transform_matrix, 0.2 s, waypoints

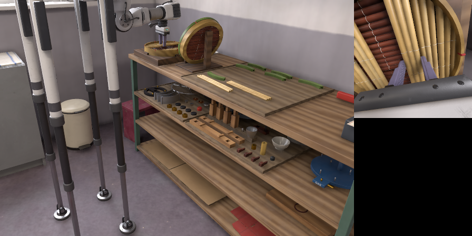R 745 394 903, 0 1 -100, 2 100 1, 38. Base. Camera -412 -1375 1365, 53 72 -44, 81 -58 2
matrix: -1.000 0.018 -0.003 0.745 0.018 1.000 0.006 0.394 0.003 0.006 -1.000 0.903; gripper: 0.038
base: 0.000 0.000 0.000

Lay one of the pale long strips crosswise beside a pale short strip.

matrix: -1.000 0.018 -0.002 0.745 0.018 1.000 0.006 0.394 0.002 0.006 -1.000 0.904; gripper: 0.053
